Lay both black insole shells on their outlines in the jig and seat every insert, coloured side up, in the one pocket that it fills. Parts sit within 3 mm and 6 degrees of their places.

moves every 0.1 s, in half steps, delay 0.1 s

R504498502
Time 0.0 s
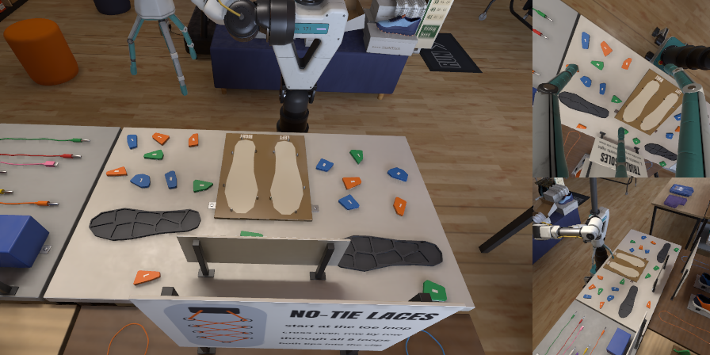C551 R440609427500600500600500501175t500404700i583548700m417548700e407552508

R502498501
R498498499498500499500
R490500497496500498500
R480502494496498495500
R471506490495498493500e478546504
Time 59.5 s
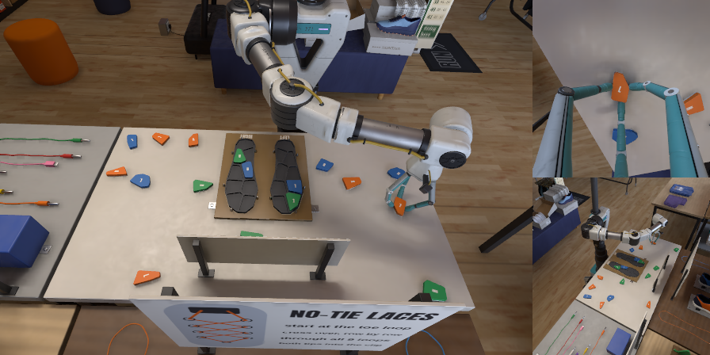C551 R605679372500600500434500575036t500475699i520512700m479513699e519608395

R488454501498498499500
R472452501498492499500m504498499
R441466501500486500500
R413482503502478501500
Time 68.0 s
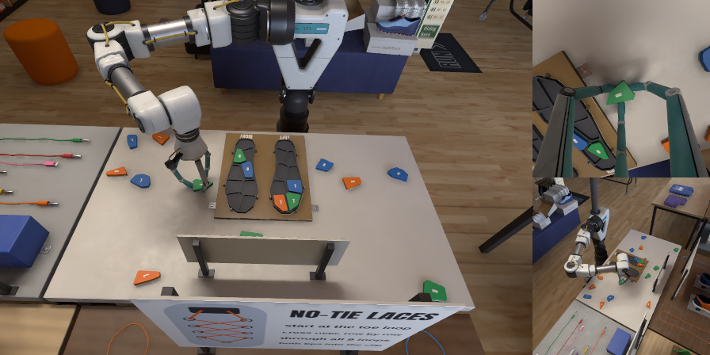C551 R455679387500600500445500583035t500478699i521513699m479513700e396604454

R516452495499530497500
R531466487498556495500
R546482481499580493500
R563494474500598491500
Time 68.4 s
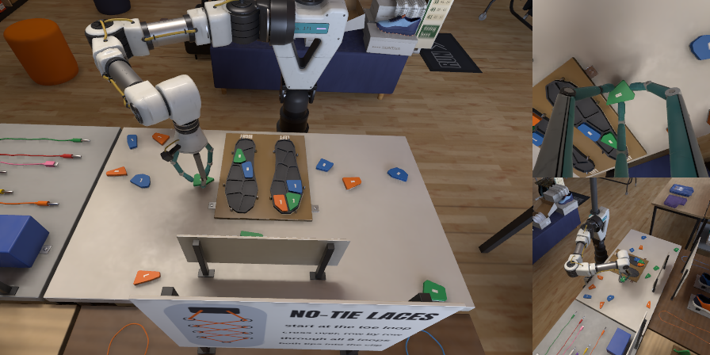C551 R457671386502600499460501591035t500478699i521513699m479513699e397602452

R572498469501606489500
R575498469503608490500
R575498469503608490500e526504448
R571500471505606491500e524502454
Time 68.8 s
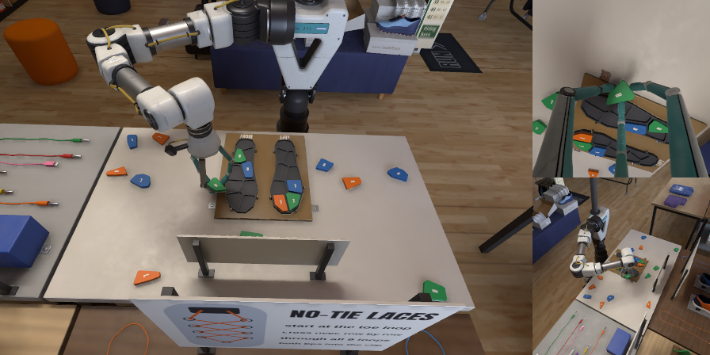C551 R469671380506600497521501598035t500478699i521513699m479513699e401604443

R563504474505600491500
R548504482505580494500i495498499m505495498
R531504487505558496500
R516500495501532498500
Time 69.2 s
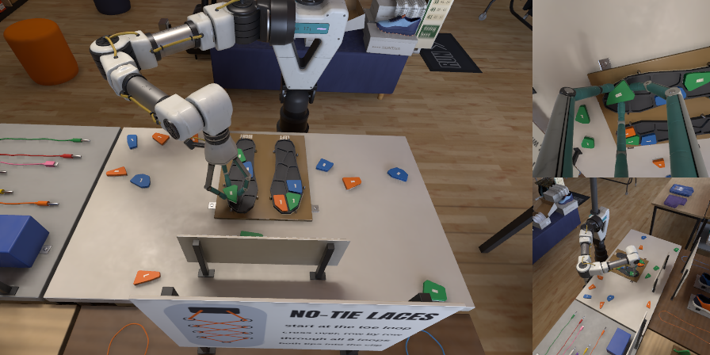C551 R480672375509599496573496568035t500478699i521513699m479512699e406605435

R507500499
hold
R501498503500500500500
hold
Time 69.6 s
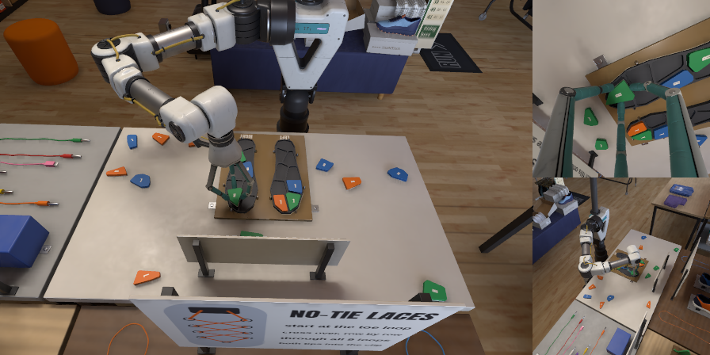C551 R482672374509599495582495557035t500478699i521513699m479512699e407605433

hold
R502502501
R502508501
R502512501500498500500
R502510501
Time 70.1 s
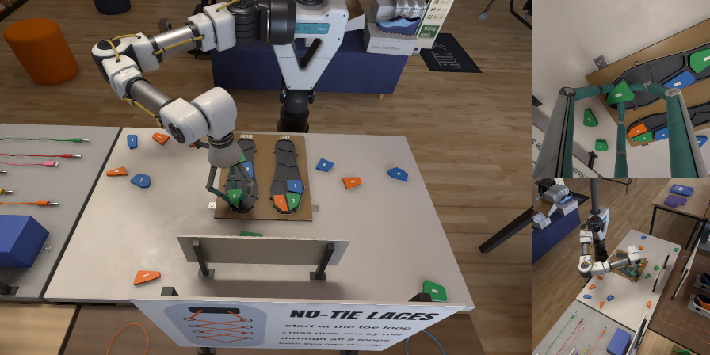C551 R482673374509599495582495557035t500478699i521513699m479512699e407605433

R501508503
R500504504i496497499m506497499
R498500504
R498498504t500503499i497498499m504498499
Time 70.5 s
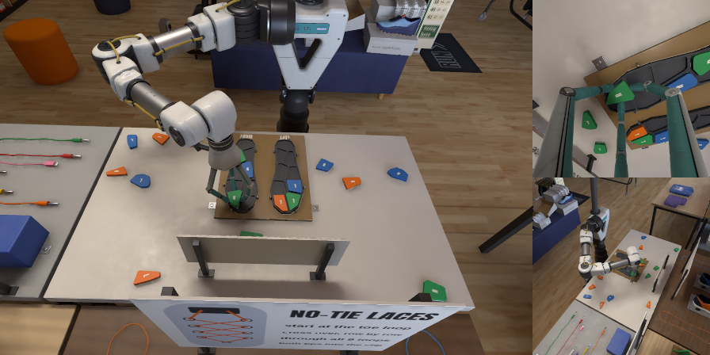C551 R482675374509599495582495558035t500478699i521513699m479512699e406606433

Rt500501500i499499500m501499500
Rt500499500i500501500m499500500
Rt500499500i501501500m499500500
Rt500498500i502501500m498501500
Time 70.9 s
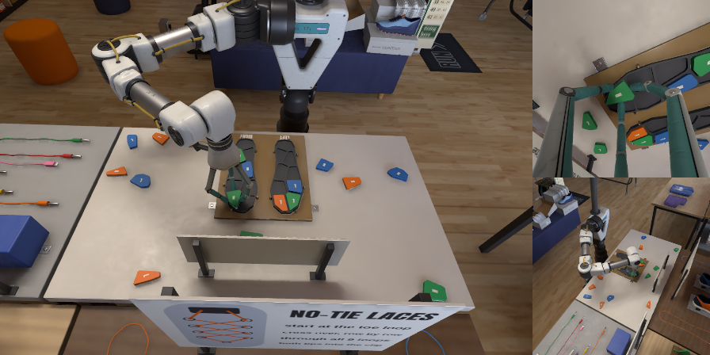C551 R481675374510599495582495558037t500476700i521514699m478513700e406606434

Rt500497500i503501500
Ri502501500
Rt500497500i501500500
R501496503
R504490502502500505500
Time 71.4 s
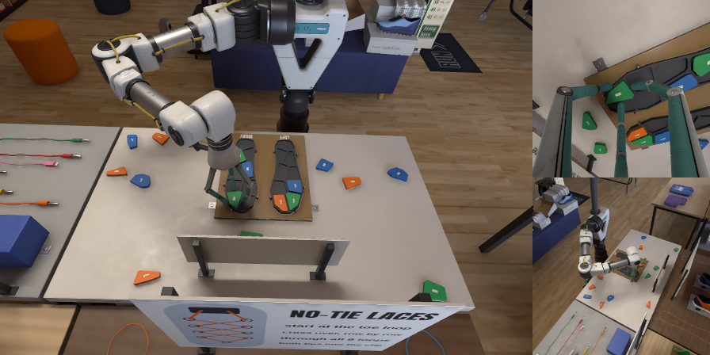C551 R481675374510599495582495558043t500472700i524515699m476514700e406606434

R503480504505498512500t500498500i502501500m498501500
R497476510506490514500t500498500
R485474520504478513500
R460482543503456511500
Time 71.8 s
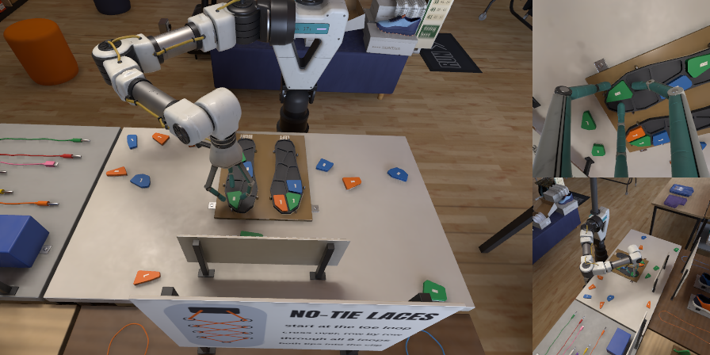C551 R480672375504600498580498561047t500470700i526515699m475515700e408605431

R439488563501436507500
R417496583501422503500
R406498596502416501500
R399498601502414501500
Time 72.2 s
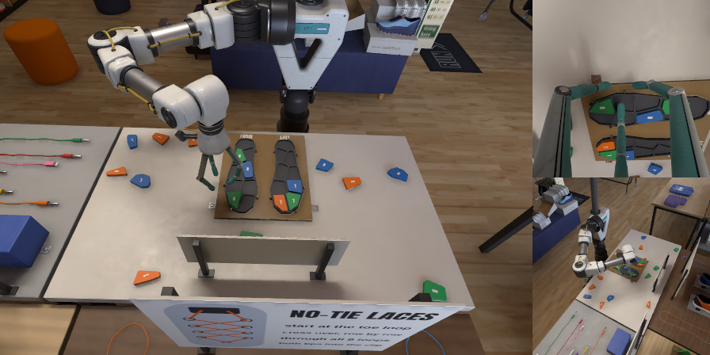C551 R468671386500600499550501586048t500470700i526516699m474515700e402603441

R398498603502414501500
R398496603500414500500
R398496603500414500500
R400496604500412500500
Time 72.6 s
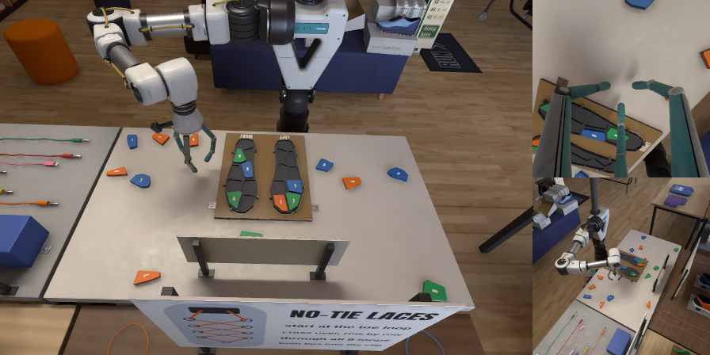C551 R449671404500600499499501600048t500470700i526516699m474515700e392601468

R398498603501412503500e503480674
R399500601501412503500e516486670
R401502602502414501500e529490663
R409508595502416501500e536490644
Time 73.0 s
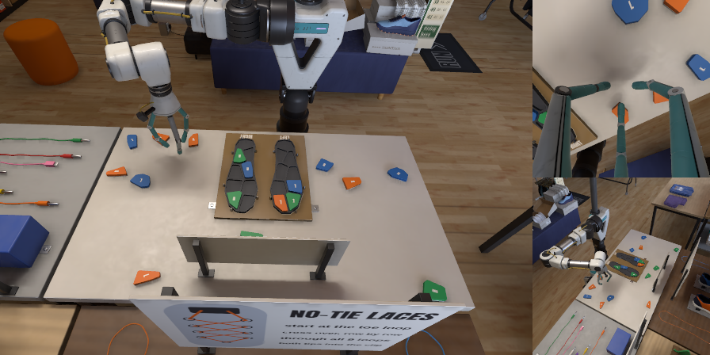C551 R431671423500600499448501585048t500470700i526516699m474515700e392597500

R420514582500420500500e540490619
R439516561500434500500e533492584
R461514541502452501500e521496556
R480506521
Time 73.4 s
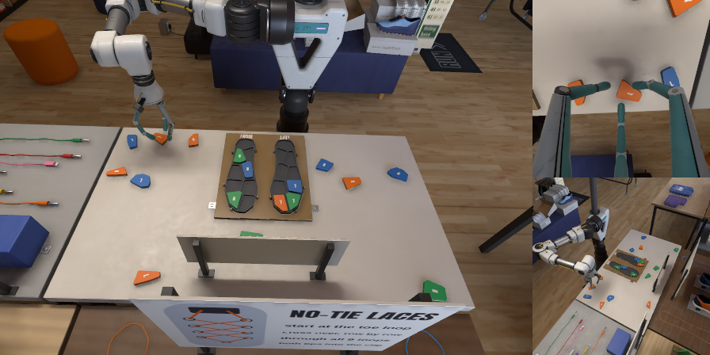C551 R417674436501600500415501553048t500470700i526516699m474515700e398596523

hold
R499500502500498500500
R502498501
hold
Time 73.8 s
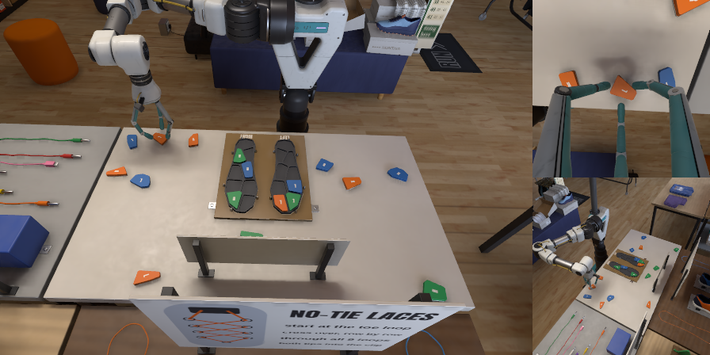C551 R415674438501600500412500547048t500470700i526516699m474515700e400595526

R504498502
R502502501
R502510501
R500518500
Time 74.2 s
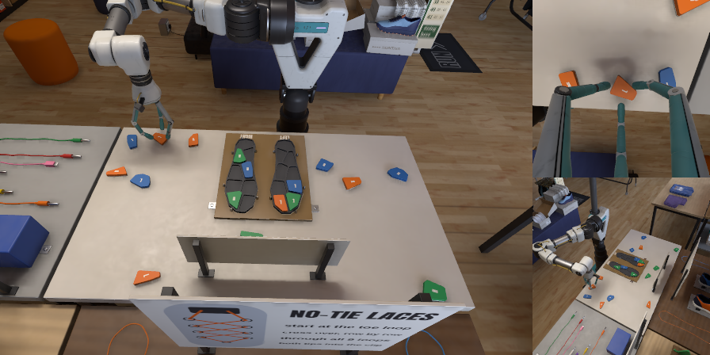C551 R415675438501600500412501547048t500470700i526516699m474515700e400595526

R502522501
R502518501
R504512502t500503500i498498500m503498500
Rt500505500i496497500m505497500
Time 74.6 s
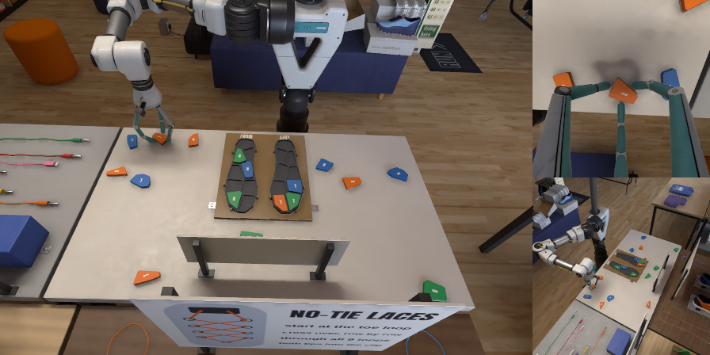C551 R415679438501600500412500547048t500470700i526515699m474515700e399595525

Rt500505500m505497500
Rt500505500i496498500m505497500
R502498501t500505500i496498500m505497500
Rt500502500i498499500m503498499
R502496501t500504498i494497498m507496497
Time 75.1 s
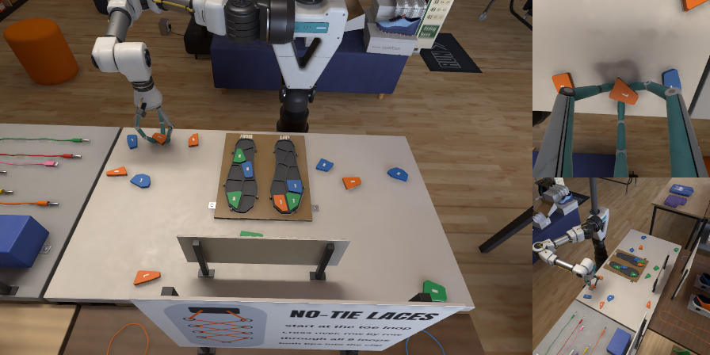C551 R415679438501600500412501547037t500476700i522513700m479512701e399595525

R502482501
R504464500m506497498
R515452497499504502500
R531452491500510500500
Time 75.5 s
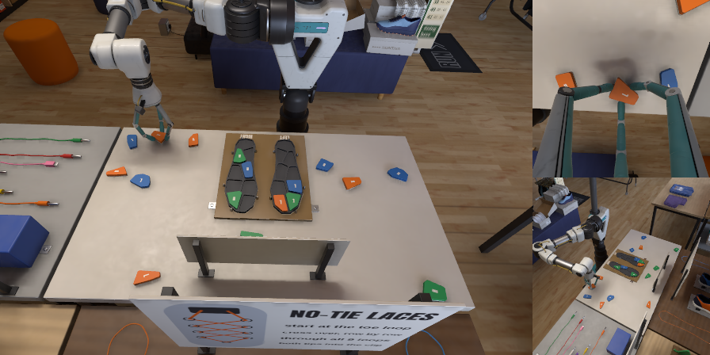C551 R415676438501600500412501547036t500476699i522513699m480512700e399595526

R557466480500520500500e486506466
R585482470500528500500e476512441
R613492459500534500500e469516408
R629496454500538500500
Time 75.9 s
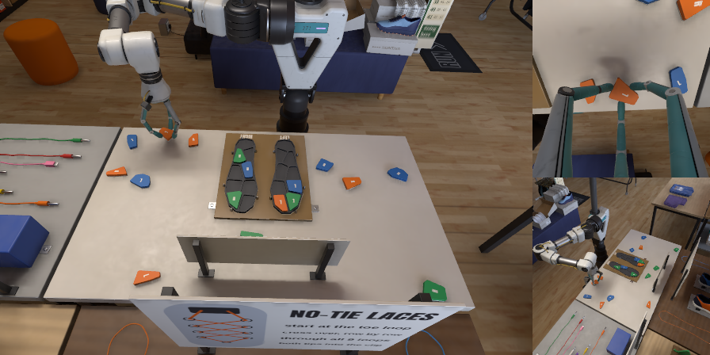C551 R426671434500600500419500558036t500476699i522513699m480512700e397596520

R637498451500538500500
R640498450501538498500
R640498450501538498500
R642498451500538500500
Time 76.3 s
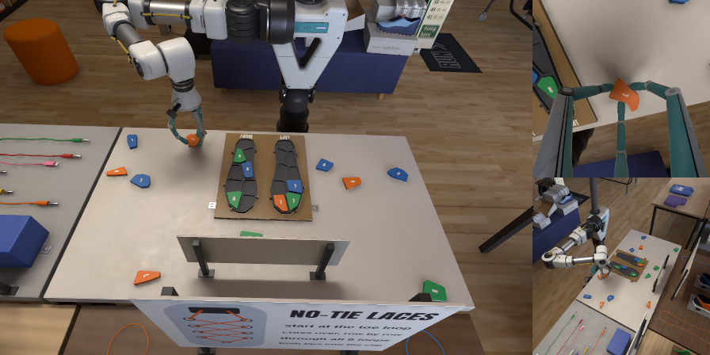C551 R450671425500600500434500575036t500476699i522513699m480512700e391598495

R642498451497538501500
R642498451497538501500
R642496451495540502500e566514309
R643498454492540503500e586508315
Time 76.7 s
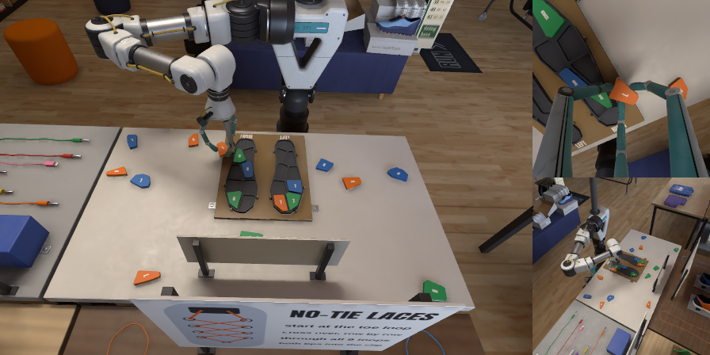C551 R475671416499600499454500589036t500476699i522513699m480512700e395602458

R643496454488538505500
R643498454488538505500
R643498454488538505500
R640500455488538505500
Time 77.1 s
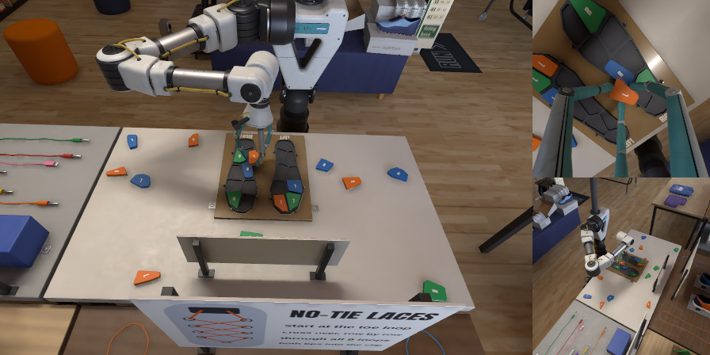C551 R500671406495600494476505597036t500476699i522513699m480512700e413604424

R631500459489538503500e632500397
R613502464491536500500e614498426
R583502473494528499500
R556502484495520497500
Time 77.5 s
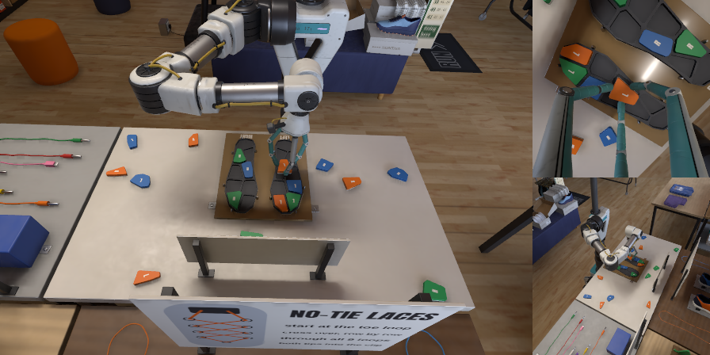C551 R522671398490599490499510600036t500476699i522513699m480512700e439604402

R528500494
hold
R504498502
hold
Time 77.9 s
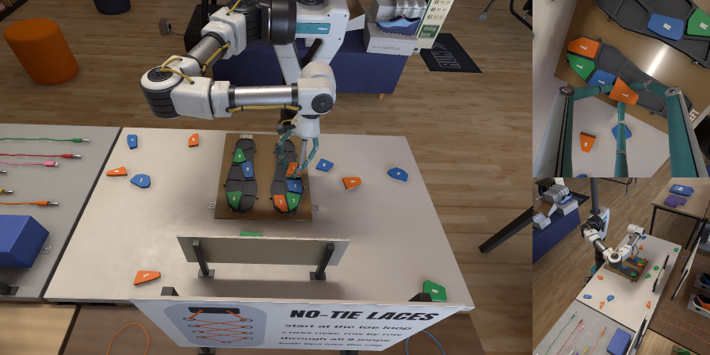C551 R527671397491599489505511599036t500476699i522513699m480512700e446604399

hold
R502502501500504500500
R502508501500506500500
R502512501
R501512503
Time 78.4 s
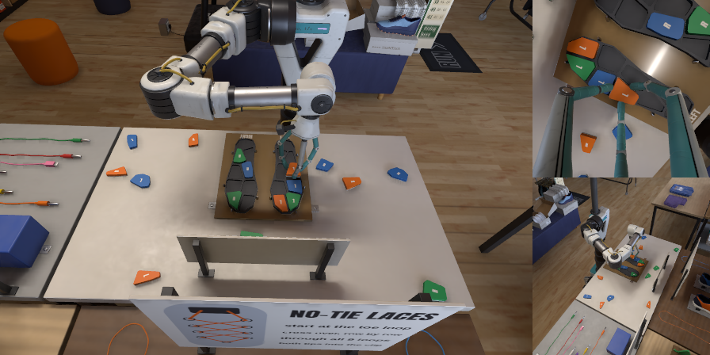C551 R527672396491599490507511599036t500476699i522513699m480512700e446605399

R503508504
R504506505
R506502505
R506500505t500502500i496497499m505498499
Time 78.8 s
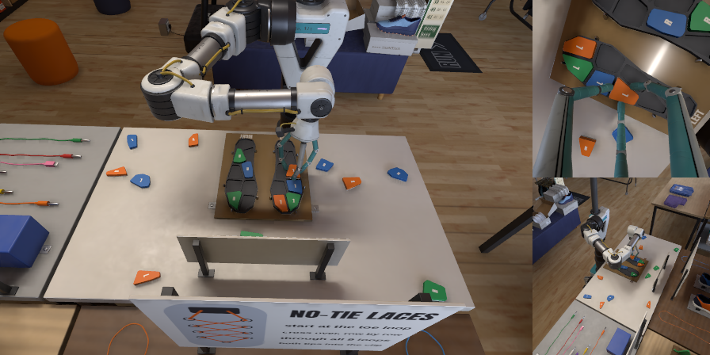C551 R527674397491599490508511599036t500476699i522513699m480512700e446606399

Rt500501500i498499500m501499500
Rt500499500i500501500m499500500
Ri501501500m499501500
Rt500498500i501501500m498501500
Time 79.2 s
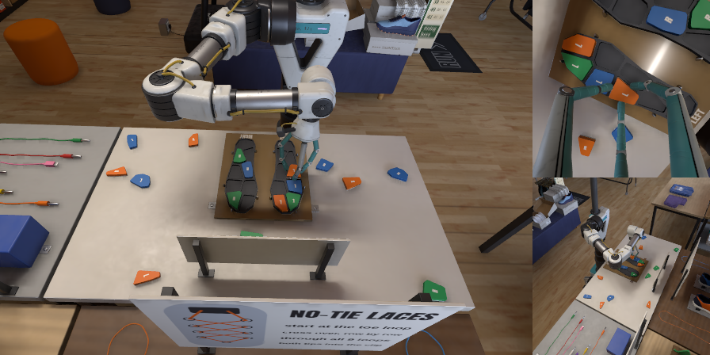C551 R527674397491599490508511599037t500475699i523513700m479512700e446606399

Rt500497500i502501500m498501500
Rt500498500m498501500
Rt500499500i501501500m497502500
Rt500499500
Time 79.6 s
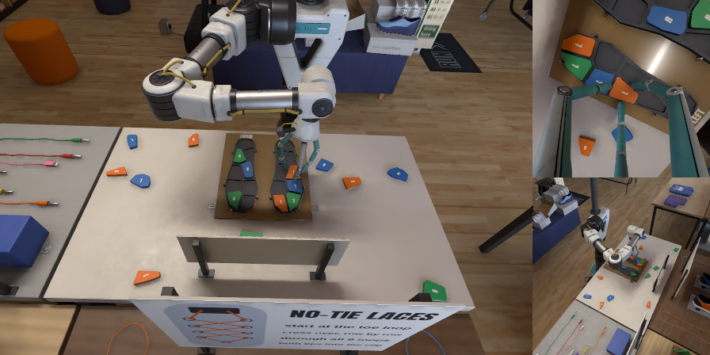C551 R527674397491599490508511599043t500472699i525514700m477514700e446606399

R501490503505500496500
R502482501509500491500t500497501i502501500m498501500
R511478505512494490500t500494501i505503500m495503500
R528478512512486490500t500494500
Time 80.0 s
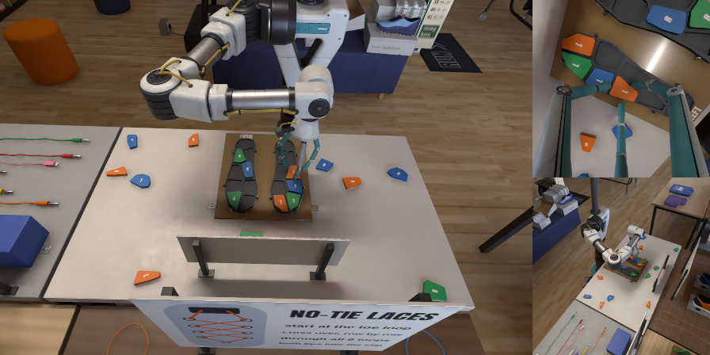C551 R528673397494600493508508599048t500470700i526515700m474515700e445606399

R559486526511474492500
R588496538510464494500
R606508548506456496500
R608514549504456497500
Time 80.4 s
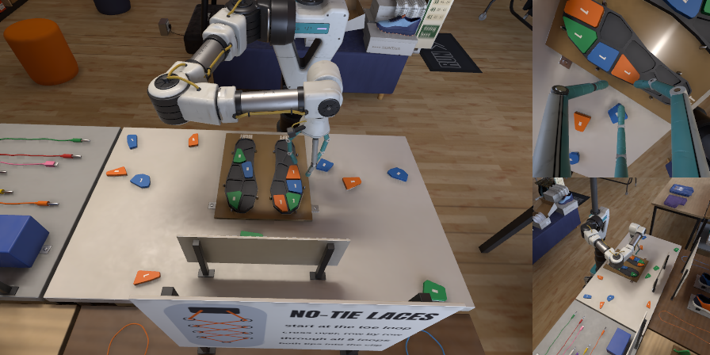C551 R539671402499600499491501600057t500465700i530517700m470518700e450607397

R585516539501464498500
R557514529500474500500
R530508516498486499500
hold
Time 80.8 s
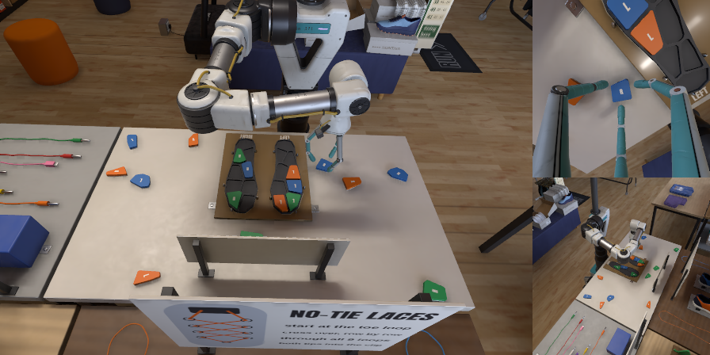C551 R553674409499600500470500595057t500465700i530517700m470518700e466609392

R503500504
hold
hold
R502504501500498500500
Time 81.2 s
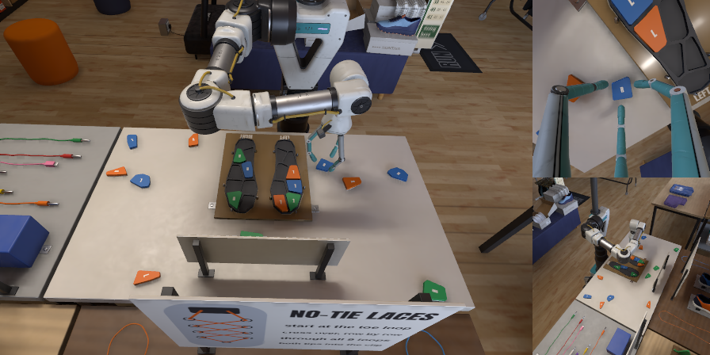C551 R554674409500600499469501595057t500465700i530517700m470518700e467610392

R501510503
R501518503
R501524503
R501520503
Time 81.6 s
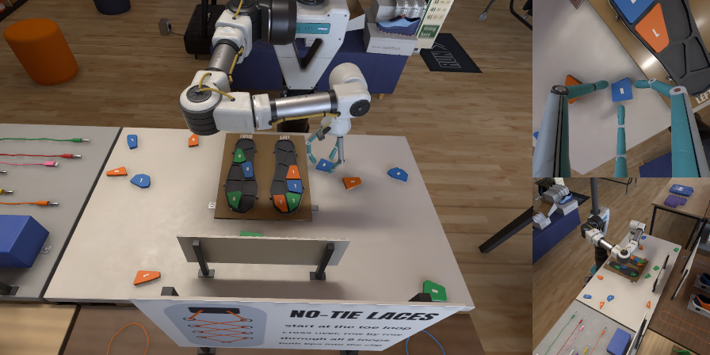C551 R554677409500600500468500595057t500465700i530517700m470518700e467611392

R502514501t500503500i497498500m503498500
R502504501500500500500t500505500i495497500m505497500
Rt500505500
Rt500505500i495497500m505497500
